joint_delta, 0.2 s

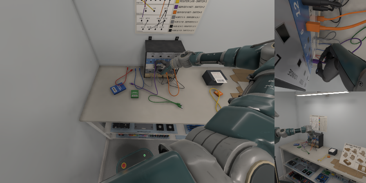R joints -57 109 24 91 -15 24 -73, 592 -355 172, 82 57 -8, -13 5 -99, 0, tips 18 36 106, 19 55 108, 7 44 70, -10 40 62, -21 39 56. Torso joints 722. Base. Camera 119 -33 632, 53 -21 -82, -37 -93 0

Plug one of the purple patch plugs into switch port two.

R492517504476512527513501t502512494i503488493m500500497r500500497l500501499 B500500500
